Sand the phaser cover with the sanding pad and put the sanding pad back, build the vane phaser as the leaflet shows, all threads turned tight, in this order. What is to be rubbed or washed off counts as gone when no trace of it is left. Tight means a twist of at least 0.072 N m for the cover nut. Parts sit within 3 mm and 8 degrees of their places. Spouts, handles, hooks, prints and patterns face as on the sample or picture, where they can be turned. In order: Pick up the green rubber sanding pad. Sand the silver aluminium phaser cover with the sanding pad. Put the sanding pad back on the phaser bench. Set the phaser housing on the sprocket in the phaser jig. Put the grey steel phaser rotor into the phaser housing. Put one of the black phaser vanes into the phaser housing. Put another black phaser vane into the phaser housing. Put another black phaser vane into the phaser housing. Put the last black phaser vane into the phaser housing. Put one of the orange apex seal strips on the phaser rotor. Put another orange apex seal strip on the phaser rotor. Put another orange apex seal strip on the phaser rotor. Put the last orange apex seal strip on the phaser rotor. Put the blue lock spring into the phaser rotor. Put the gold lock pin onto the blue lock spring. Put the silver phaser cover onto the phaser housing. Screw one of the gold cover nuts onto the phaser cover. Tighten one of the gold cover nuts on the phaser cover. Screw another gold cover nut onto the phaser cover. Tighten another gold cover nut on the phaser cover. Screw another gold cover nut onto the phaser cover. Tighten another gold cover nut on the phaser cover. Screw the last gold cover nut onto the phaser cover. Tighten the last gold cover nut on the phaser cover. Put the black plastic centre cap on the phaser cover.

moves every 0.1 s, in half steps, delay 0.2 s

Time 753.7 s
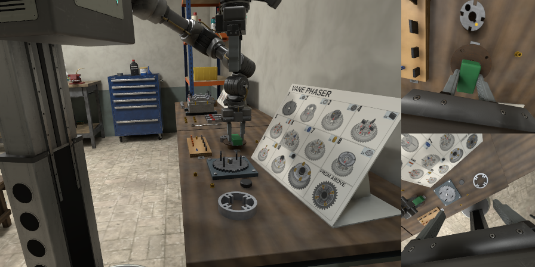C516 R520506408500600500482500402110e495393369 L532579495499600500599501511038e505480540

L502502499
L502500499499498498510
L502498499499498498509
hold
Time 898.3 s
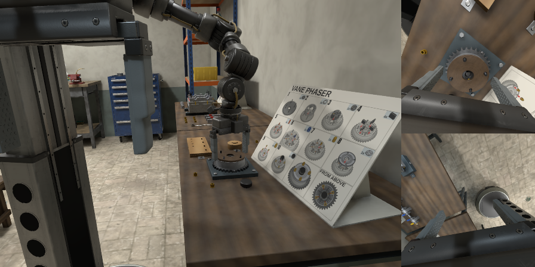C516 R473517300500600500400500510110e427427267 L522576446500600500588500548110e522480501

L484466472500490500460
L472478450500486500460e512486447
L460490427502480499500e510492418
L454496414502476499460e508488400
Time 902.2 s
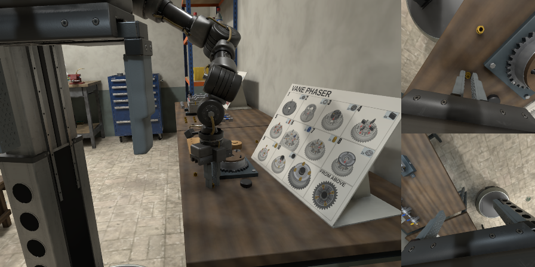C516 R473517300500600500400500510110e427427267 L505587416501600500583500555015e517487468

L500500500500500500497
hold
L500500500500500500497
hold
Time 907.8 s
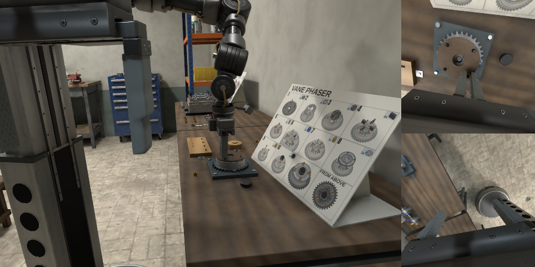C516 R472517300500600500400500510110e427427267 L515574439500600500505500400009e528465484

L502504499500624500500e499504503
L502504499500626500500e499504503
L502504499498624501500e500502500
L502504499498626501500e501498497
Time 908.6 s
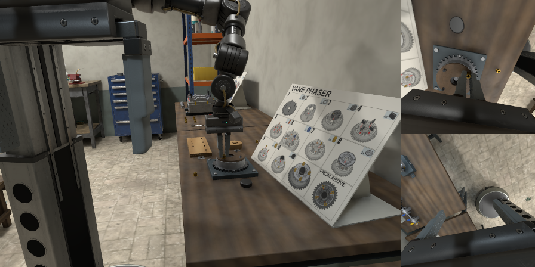C516 R472517300500600500400500510110e427427267 L515574439500600500400500504009e528465484

L500504500500564500500e499506503
L500504500500546500500e497514510
L500504500501542502500
L500504500501542502500
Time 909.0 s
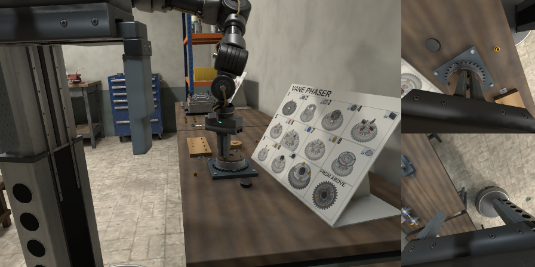C516 R472517300500600500400500510110e427427267 L515574439500600500424500565009e529465484

L500504500500546500500
L500504500500574500500
L500504500500594500510
L500504500500570500507
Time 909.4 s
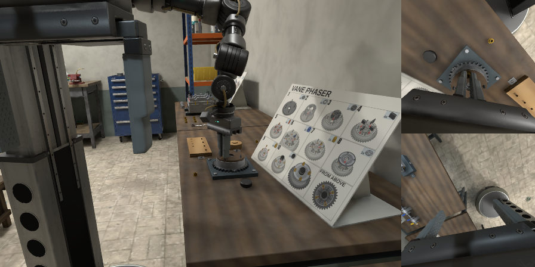C516 R472517300500600500400500510110e427427267 L515574439500600500447500585009e529464484

L500504500500532500500
hold
L500500500500492500500
L500498500500452500500
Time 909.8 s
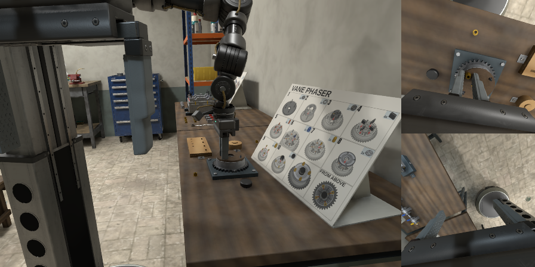C516 R473517300500600500400500510110e427427267 L515575439500600500490500599019e529462481

L500498500500408500500
L500498500500380500500
L500500500500376500500
L499500503500376500500
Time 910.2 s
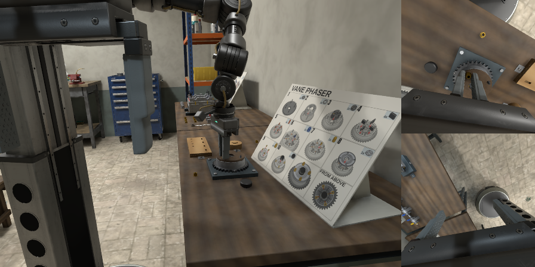C516 R472517300500600500400500510110e427427267 L515574439500600500460500592016e529464483

L498500501500374500500
L500500500500376500500e491524518
L500500500500376500500
L500500500502376499500
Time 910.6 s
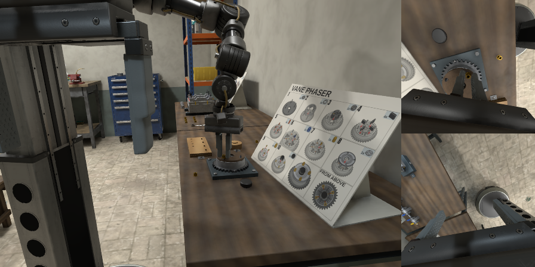C516 R473517300500600500400500510110e427427267 L515574439499600500404500528016e527470488

L500502500502376499500
L500500500500376500500
L500500500500376500500
L498500501500376500500
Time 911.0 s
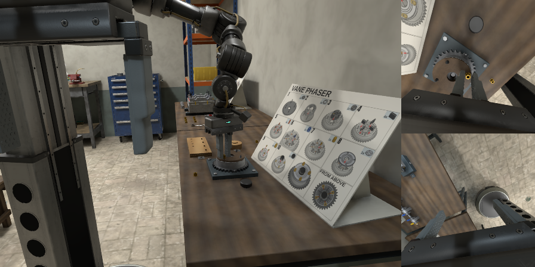C516 R473517300500600500400500510110e427427267 L515574439499600500417500445016e525475491

L498500501502374499500
L500500500502376499500e497508503
L500500500500376500500e501500502
L502500499500376500500e504492499
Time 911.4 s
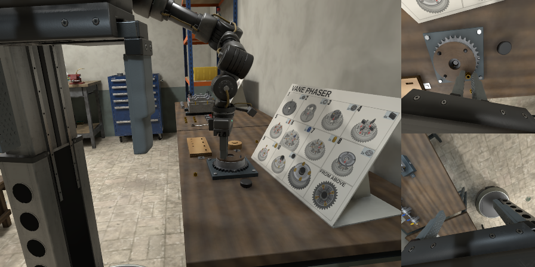C516 R473517300500600500400500510110e427427267 L515574439499600500489500401016e522481494

L500500500502376499500e500500500
L500500500502376499500e499502498
L498500501500376500500e500502500
L500500500500374500500e500500500
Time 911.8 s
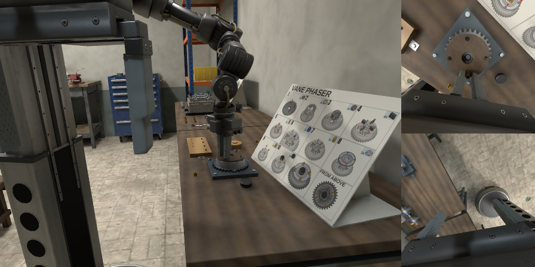C516 R473517300500600500400500510110e427427267 L516574439500600500569500428016e522481494

L500500500500376500500e500498500
L500500500500374500500e499500498
L501500502500382500484e502496499
L500500500500422500500
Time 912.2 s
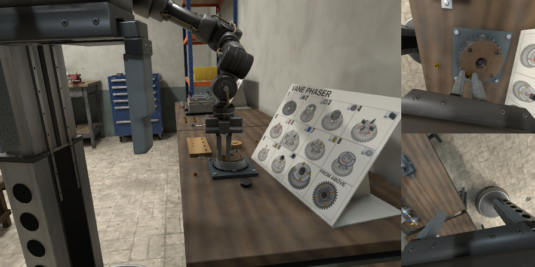C516 R473517300500600500400500510110e427427267 L515574439500600500600500506016e522481494

hold
hold
L500498500500500500500
hold
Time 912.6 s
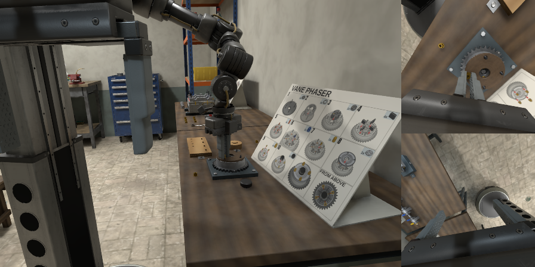C516 R473517300500600500400500510110e427427267 L515574439500600500581500558009e522481494

hold
hold
hold
hold
hold
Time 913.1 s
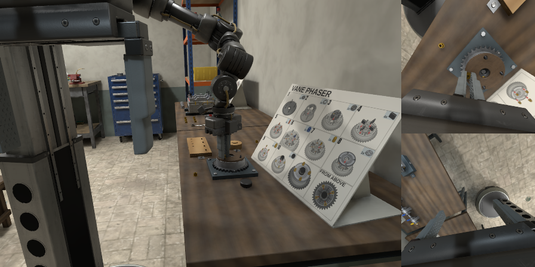C516 R473517300500600500400500510110e427427267 L515574439500600500581500558009e522481494

hold
L500498500500550500500
L500498500500598500500
L500498500500624500500e516468484
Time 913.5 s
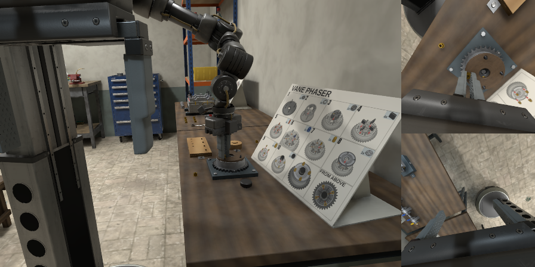C516 R473517300500600500400500510110e427427267 L515574439500600500583500556009e522481494

L500498500500626500500
L500498500500626500500
L500498500500626500500
L500498500500626500500e513468481
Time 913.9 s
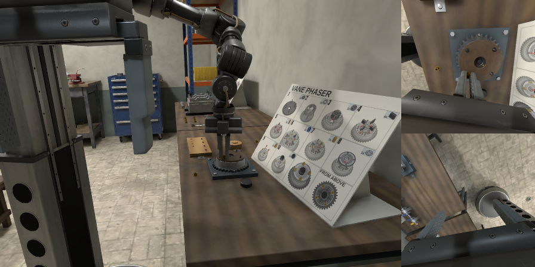C516 R473517300500600500400500510110e427427267 L515574439500600500597500474009e525476492

L500498500500626500500
L500498500500628500500
L500498500500622500500
L500498500500594500500e509472482
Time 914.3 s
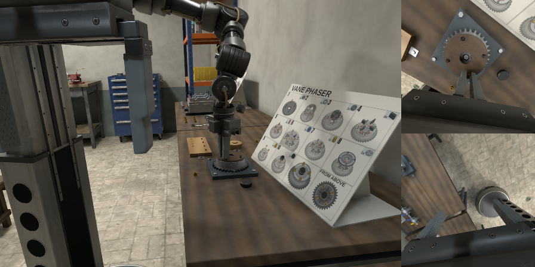C516 R473517300500600500400500510110e427427267 L515574439500600500542500409009e527471488

L500498500500564500500
L500498500500548500500
L500498500500542500500
L500498500500540500500e500498500
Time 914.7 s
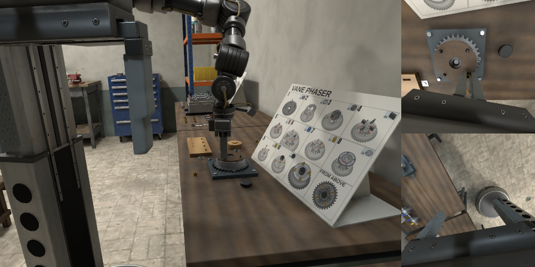C516 R473517300500600500400500510110e427427267 L515574439500600500482500402009e528466485

L500498500500546500500e498506507
L500498500498574501500
L500498500498606501500e501498502
L500498500500622500500e500500500
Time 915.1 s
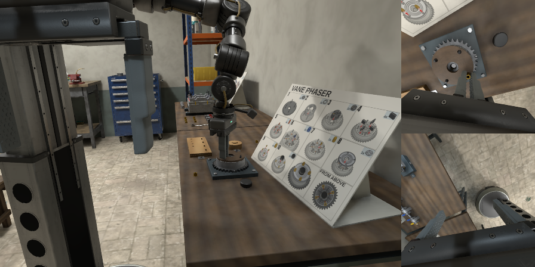C516 R473517300500600500400500510110e427427267 L515574439500600500451500413009e528466484

L500498500500626500500e500500500
L500498500498626501500e501498502
L500498500498628501500e502494499
L500498500498628501500e501500502
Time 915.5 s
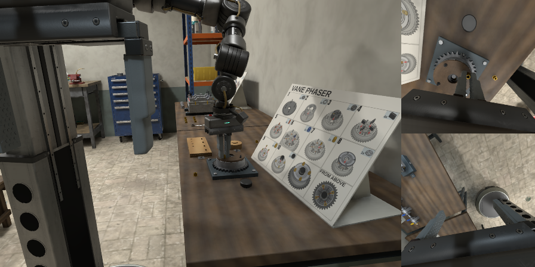C516 R473517300500600500400500510110e427427267 L515574439499600500402499478009e528465484

L500498500500626500500e500500500
L500498500500628500500e501498502
L500498500500628500500
L500498500498628501500
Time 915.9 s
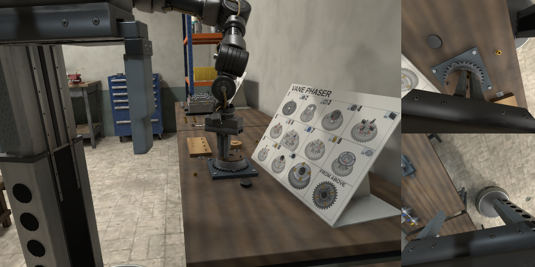C516 R473517300500600500400500510110e427427267 L515574439500600500422499562009e528465484

L500498500500618500510
L500498500500578500507
L500498500500530500500
hold
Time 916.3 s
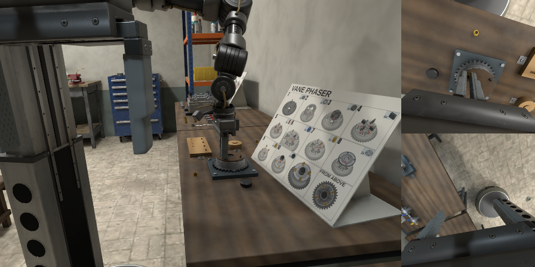C516 R472517300500600500400500510110e427427267 L515574439500600500495500600016e529462481

L500498500500492500500
L500498500500452500500
L500500500500406500500
L501502502500380500500
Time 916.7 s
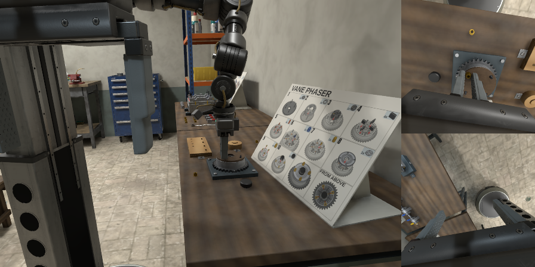C516 R473517300500600500400500510110e427427267 L515574439500600500496500600016e529461480

L501502502500376500500
L498500501500376500500
L498500501500376500500
L498500501500376500500e493524515
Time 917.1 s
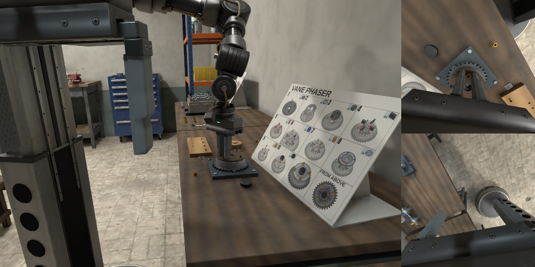C516 R473517300500600500400500510110e427427267 L516574439500600500424500565016e528466485

L500500500502376499500
L501500497502374499500
L500500500500376500500
L501500502500376500500
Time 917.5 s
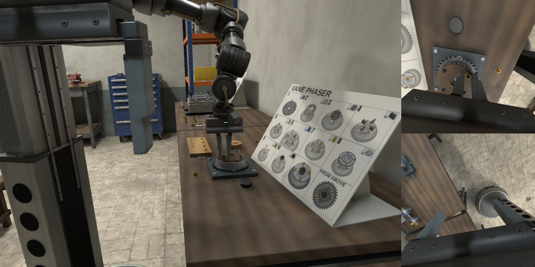C516 R473517300500600500400500510110e427427267 L515574439500600500401500484016e527471489

L499500503500376500500
L500500500500378500500
L500500500500376500500
L500500500502376499500e489520506
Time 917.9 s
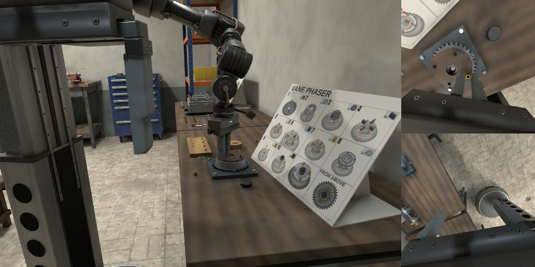C516 R473517300500600500400500510110e427427267 L515574439499600500449499414016e524478493

L500500500502374499500e497502499
L500500500502376499500e501498497
L500500500500376500500e503496497
L499500498500376500500
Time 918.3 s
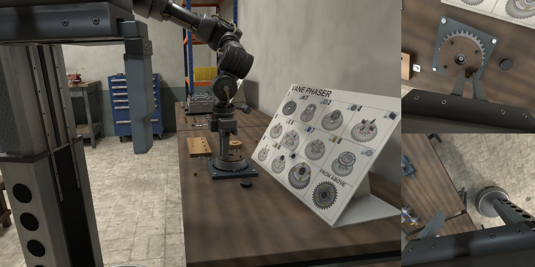C516 R473517300500600500400500510110e427427267 L516574439500600500533500406016e522481494

L500498500500376500500e500498500
L498500501500376500500e498502501
L500500500500376500500e503494497
L500500500500374500500
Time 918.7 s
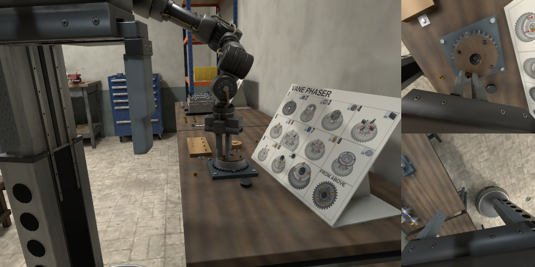C516 R473517300500600500400500510110e427427267 L515574439500600500593500464016e522482494

L500498500500384500484e503494497
L498500501500424500500
L500500500500470500500
hold
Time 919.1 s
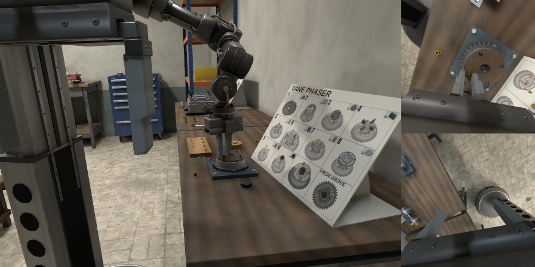C516 R473517300500600500400500510110e427427267 L515574439500600500590500544016e522482494

hold
hold
L500500500500548500500e508484493
L500500500500596500500
L500500500500620500500
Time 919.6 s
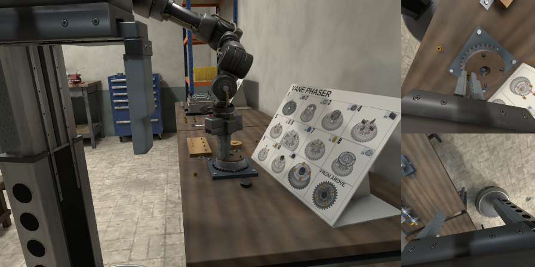C516 R473517300500600500400500510110e427427267 L515574439500600500587500549009e522481494

L500500500500620500500e512472485
L500500500500620500500
L500500500500622500500
L500500500500622500500e511472482
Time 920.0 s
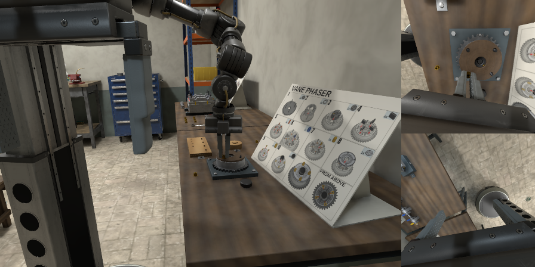C516 R472517300500600500400500510110e427427267 L515574439500600500597500477009e525476492

L500500500500622500500
L500500500500624500500
L502500499500624500500e509470478
L502500499498622501500
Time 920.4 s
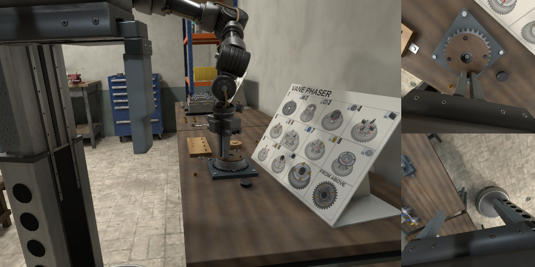C516 R472517300500600500400500510110e427427267 L515574439500600500547500412009e527470488

L502500499498624501500e505484490
L502500499500622500500e501498497
L502500499500622500500e500500500
L502500499498622501500e499502504
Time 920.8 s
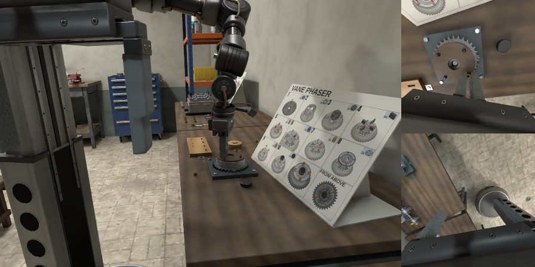C516 R472517300500600500400500510110e427427267 L515574439499600500463500407009e528465484

L502500499498622501500e501498502
L502500499498624501500e499502504
L501500497498622501500e501498502
L499500498498622501500e499502504
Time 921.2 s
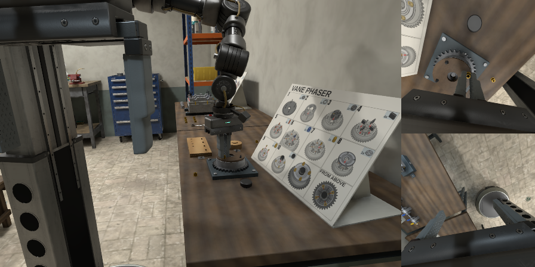C516 R472517300500600500400500510110e427427267 L515574439499600501405500468009e528465484

L499500498498622501500
L499500498498624501500e500498500
L499500498498622501500
L499500498498622501500
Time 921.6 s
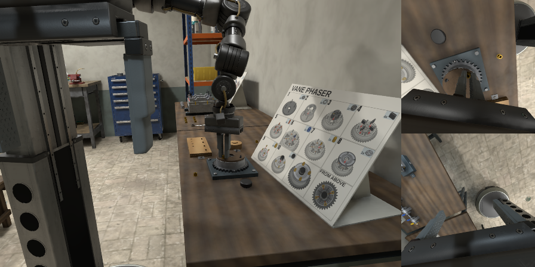C516 R473517300500600500400500510110e427427267 L515574439500600500414500550009e528465484

L500500500500614500510
L500500500500576500507
L500500500500530500500
hold
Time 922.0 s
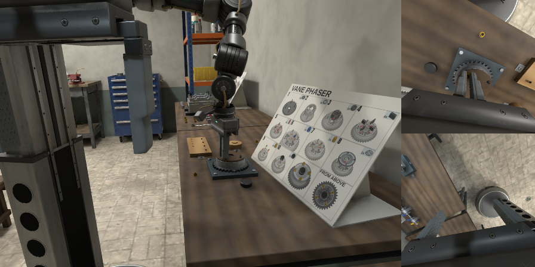C516 R472517300500600500400500510110e427427267 L516574439500600500480500598009e529462481

L501500502500492500500
L500500500500452500500
L500500500500406500500
L498500501500380500500
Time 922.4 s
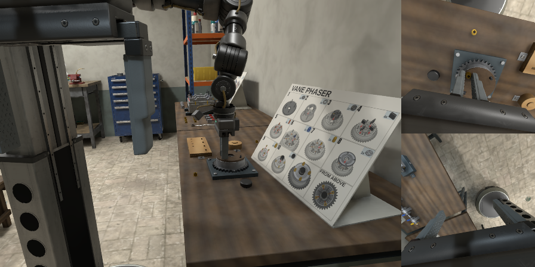C516 R473517300500600500400500510110e427427267 L516574439500600500492500600016e529461480

L499500503500378500500
L498500501500376500500
L500500500500374500500
L500500500500376500500
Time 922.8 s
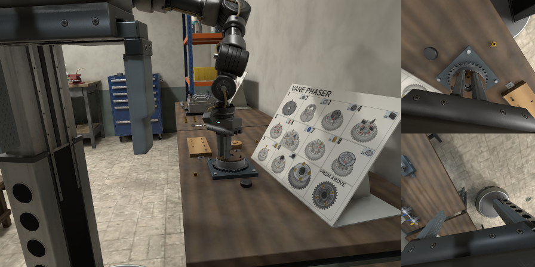C516 R473517300500600500400500510110e427427267 L515574439500600500428500569016e528466485

L500502500502376499500
L500500500502376499500
L500500500500376500500e492522513
L500500500500376500500
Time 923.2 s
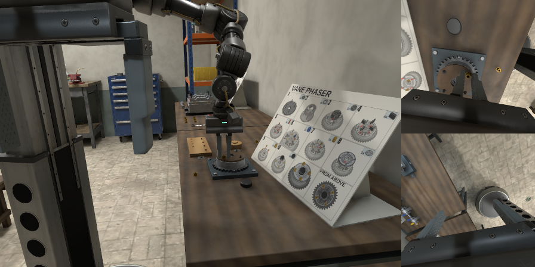C516 R473517300500600500400500510110e427427267 L515574439499600500401499488016e526473490

L500500500500376500500
L500500500500376500500
L500500500500374500500
L500500500502374499500e491516505
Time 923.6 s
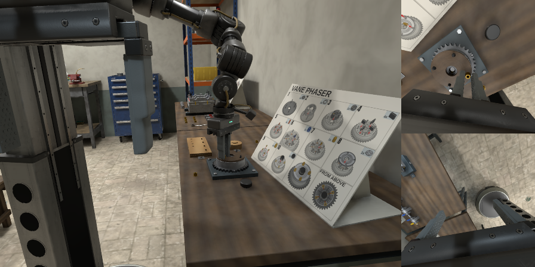C516 R473517300500600500400500510110e427427267 L515574439499600500445500417016e524478493

L498500501502376499500e497504499
L500500500502378499500e501498497
L500500500500378500500e502498499
L500500500500374500500e502498499
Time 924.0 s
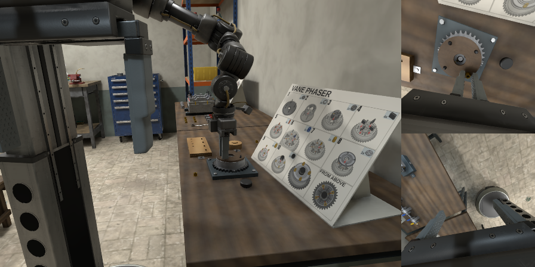C516 R473517300500600500400500510110e427427267 L515574439500600500529500404016e522481494

L500500500500374500500e500498500
L500500500500376500500
L500500500500376500500e500500500
L499500503500374500500e502500499
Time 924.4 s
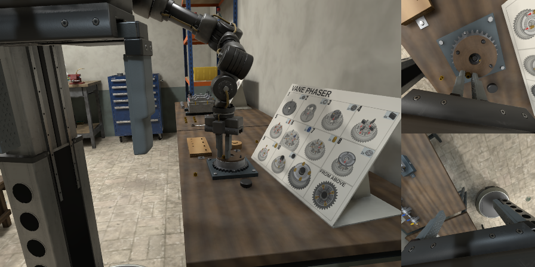C516 R473517300500600500400500510110e427427267 L515574439500600500592500460016e522481494

L500498500500382500484e505492496
L500500500501424502500
L500500500500468500500
L500500500500494500500
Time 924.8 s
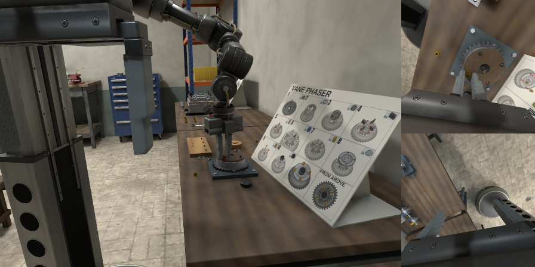C516 R473517300500600500400500510110e427427267 L515574439500600500590500543016e522482494

hold
hold
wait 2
L500502500
hold
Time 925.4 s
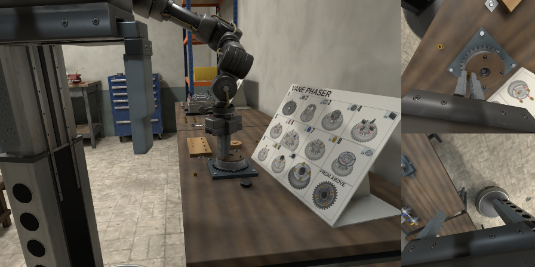C516 R472517300500600500400500510110e427427267 L515574439500600500583500556009e522481494

hold
L500502500500550500500
L500502500500600500500e511476490
L500502500500624500500
L500502500500626500500
L500502500500626500500e513472483
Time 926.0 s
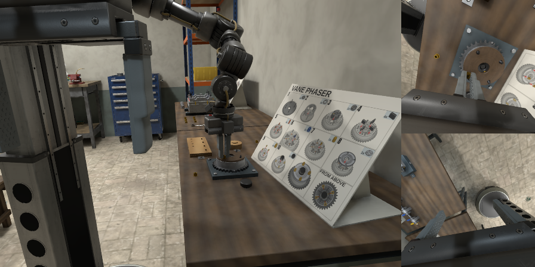C516 R472517300500600500400500510110e427427267 L515574439500600500599500515009e523479493

L500502500500622500500
L500502500500594500500
L500502500500564500500
L500502500500548500500
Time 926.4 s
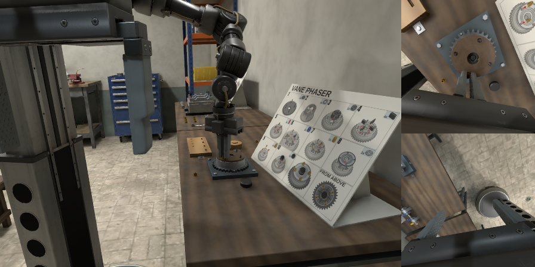C516 R472517300500600500400500510110e427427267 L515574439500600500577500436009e526473490

L500502500500542500500
L500502500500542500500e505486490
L500502500500546500500
L500502500500574500500
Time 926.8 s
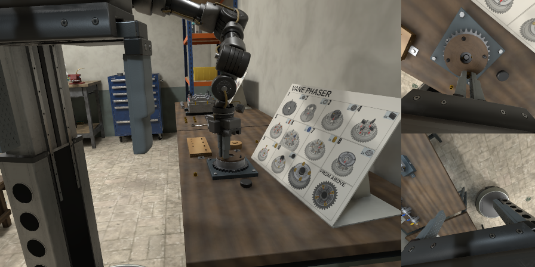C516 R472517300500600500400500510110e427427267 L515574439500600500550500414009e527471489

L500502500500604500500
L500502500500624500500
L500502500501624502500e502490489
L500502500501628502500e499500498
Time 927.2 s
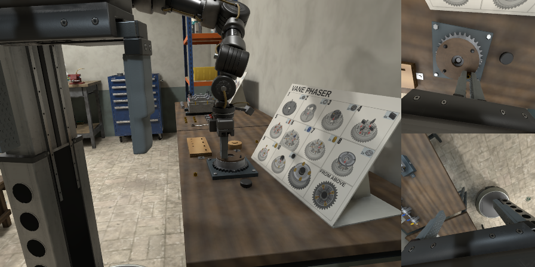C516 R472517300500600500400500510110e427427267 L515574439500600500494500400009e528467486

L500502500500628500500
L500502500498626501500e500500500
L500502500498624501500e499506503
L500502500498628501500e499504504
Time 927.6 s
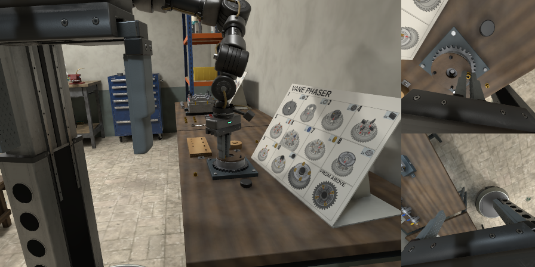C516 R473517300500600500400500510110e427427267 L515574439500600500419500442009e528465484

L500502500498628501500e499504503
L500502500500628500500e500500500
L500502500500626500500e499504503
L500502500500628500500
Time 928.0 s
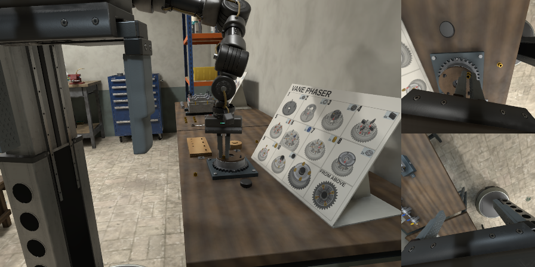C516 R472517300500600500400500510110e427427267 L515575439500600500403500526009e528465484

L500502500500626500500
L500502500500622500500
L500502500500618500510e505464460
L500502500500580500507e504466463
